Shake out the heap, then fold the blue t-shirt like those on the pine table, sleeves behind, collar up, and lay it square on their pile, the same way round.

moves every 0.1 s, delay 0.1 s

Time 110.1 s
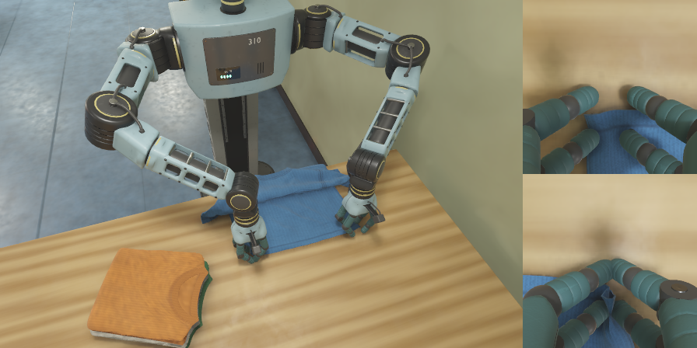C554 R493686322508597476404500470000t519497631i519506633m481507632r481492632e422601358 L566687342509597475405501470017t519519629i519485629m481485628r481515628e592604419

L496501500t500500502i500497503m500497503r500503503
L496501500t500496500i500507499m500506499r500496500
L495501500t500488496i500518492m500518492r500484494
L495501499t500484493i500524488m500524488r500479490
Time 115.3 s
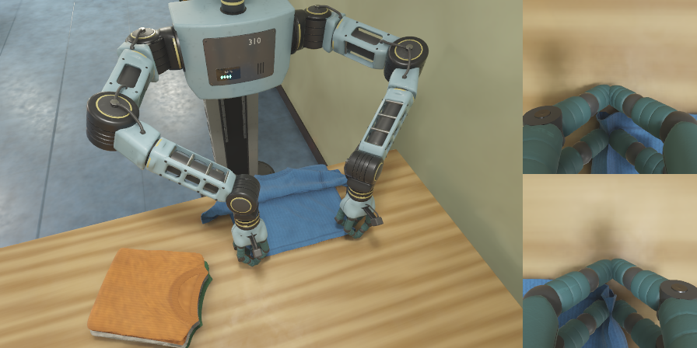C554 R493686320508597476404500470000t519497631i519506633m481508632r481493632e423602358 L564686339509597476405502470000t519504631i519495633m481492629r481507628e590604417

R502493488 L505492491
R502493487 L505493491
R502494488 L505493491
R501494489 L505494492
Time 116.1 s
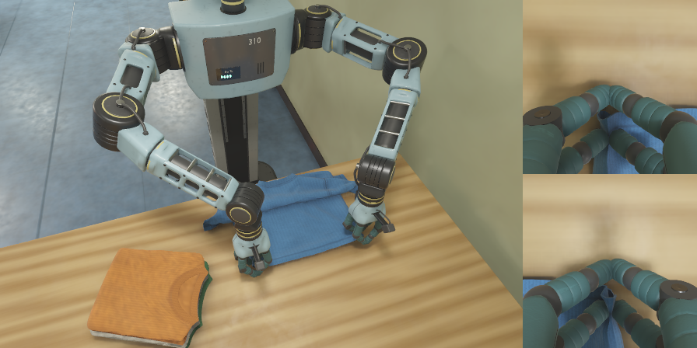C554 R495681312508597476404500470000t519497631i519506633m481508632r481493632e426602358 L568682333508597476405500470000t519504631i519495633m481492629r481507628e588603415

hold
hold
hold
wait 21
R498491503499500500500 L498491504499500500500
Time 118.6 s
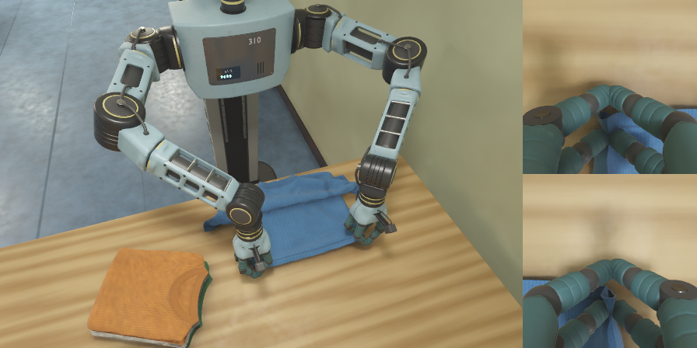C554 R495681311508597475404500470000t519497631i519506633m481508632r481493632e426602358 L568681332508597475405500470000t519504631i519495633m481492629r481507628e588603415

R497482506497500499500 L497482507498500500500
R496475509496500499500 L497475509497500499500
R495474510496500499500 L496473510496501499500
R496473510497500499500 L497473510496500499500
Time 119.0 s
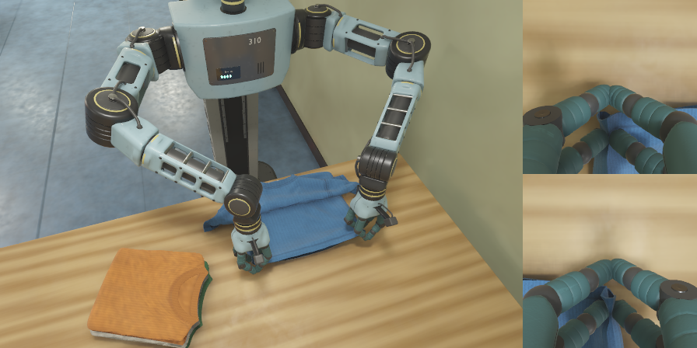C554 R494675313509596472404500470000t519497631i519506633m481508632r481493632e424599359 L567676334509596473405500470000t519504631i519495633m481492629r481507628e590600417

R496474509497500499500 L497473510497500499500
R496474509497500499500 L496473509497500499500
R495473509497500499500 L496473509497500499500
R495471511496500498500 L496471511496500499500
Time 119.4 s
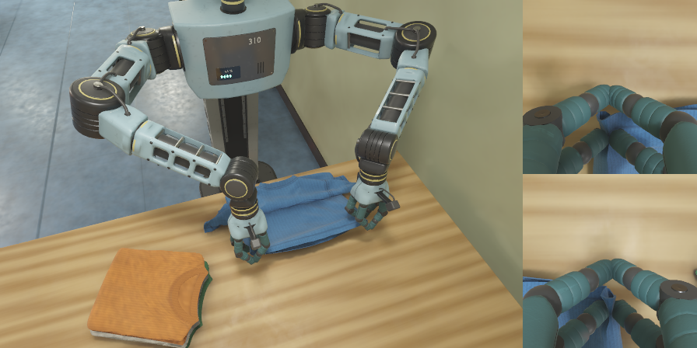C554 R493667316510594468405500470000t519497631i519506633m481508632r481493632e419594359 L566667337510594468404500470000t519504631i519495633m481492629r481507628e593596422

R495469514496500497500 L496468514495500500500
R495467516496500497500 L495467516495500501500
R494466516496501496500 L495466516494500501500
R494466515496501496500e484483508 L495466516494499501500e508488519
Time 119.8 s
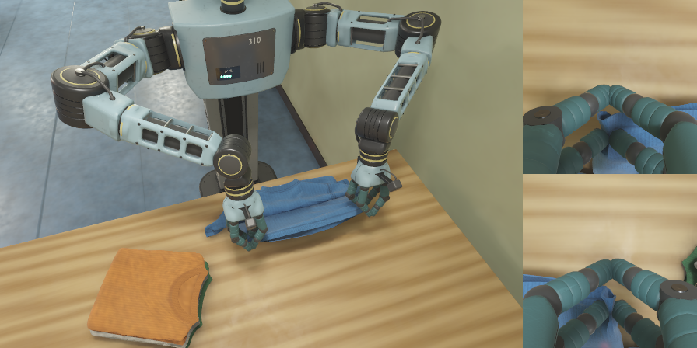C554 R492656320513592464405502470000t519497631i519506633m481508632r481493632e413589361 L565656342510592463405498470000t519504631i519495633m481492629r481507628e596593427

R494466515496501496500 L496466516494499501500
R494466515496500496500 L496466516495499501500
R494466516496500496500 L496467516495500501500
R495466516496500496500 L495467516495500501500
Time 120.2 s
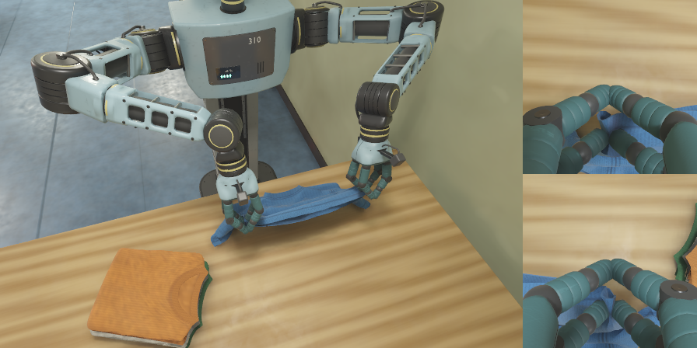C554 R490644325518589459404505471000t519497631i519506633m481508632r481493632e407583364 L564644347509590456405495470000t519504631i519495633m481492629r481507628e599589435

R495466516496501496500 L495466516495500501500
R494467515496501496500 L495466516495500501500
R494466516496501496500 L495466516494499501500
R494466516496500497500 L495466516494499501500
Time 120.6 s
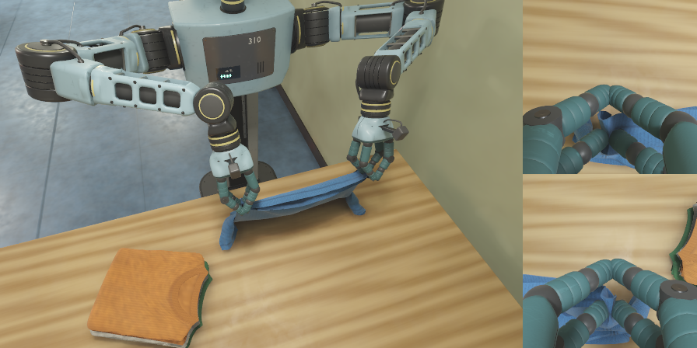C554 R488633330522586454405509471000t519497631i519506633m481508632r481493632e402579367 L562633352508587451405492470000t519504631i519495633m481492629r481507628e601587441

R494466516496500497500 L496466516494499501500
R495467515496500496500e489489511 L496466516495500501500
R494466515496501496500 L495467516495500501500
R494467516496501496500 L495466516494500501500e501493516
